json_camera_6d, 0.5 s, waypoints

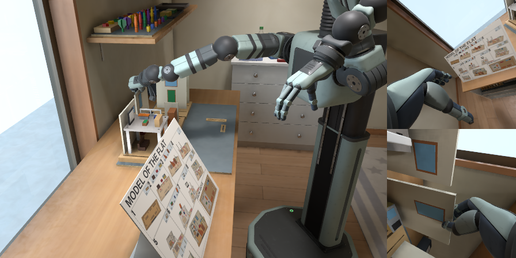R -240 -171 1415, 7 23 97, -99 -10 9, 2, tips 13 31 104, 20 45 105, 5 46 105, -8 36 47. L 236 -44 730, 1 89 46, 94 -17 30, 81, tips 13 10 103, 18 -89 104, 3 -89 105, -11 -90 102. Base. Camera 1458, -1 -89 -46
{"right": {"position": [-0.240, -0.171, 1.415], "rotation": [-0.118, 0.969, -0.217, -0.991, -0.100, 0.090], "gripper": 0.002, "thumb": [0.013, 0.031, 0.104], "index": [0.020, 0.045, 0.105], "middle": [0.005, 0.046, 0.105], "ring": [-0.008, 0.036, 0.047]}, "left": {"position": [0.236, -0.044, 0.730], "rotation": [-0.343, -0.426, 0.837, 0.939, -0.168, 0.299], "gripper": 0.081, "thumb": [0.013, 0.010, 0.103], "index": [0.018, -0.089, 0.104], "middle": [0.003, -0.089, 0.105], "ring": [-0.011, -0.090, 0.102]}, "base": [0.000, 0.000, 0.000]}

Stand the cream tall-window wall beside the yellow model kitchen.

{"right": {"position": [-0.242, -0.161, 1.403], "rotation": [-0.123, 0.960, -0.251, -0.990, -0.103, 0.092], "gripper": 0.000, "thumb": [0.014, 0.042, 0.101], "index": [0.019, 0.038, 0.102], "middle": [0.005, 0.041, 0.102], "ring": [-0.008, 0.036, 0.047]}, "left": {"position": [0.236, -0.044, 0.730], "rotation": [-0.343, -0.425, 0.838, 0.939, -0.168, 0.300], "gripper": 0.081, "thumb": [0.013, 0.010, 0.103], "index": [0.018, -0.089, 0.104], "middle": [0.003, -0.089, 0.105], "ring": [-0.011, -0.090, 0.102]}, "base": [0.000, 0.000, 0.000]}
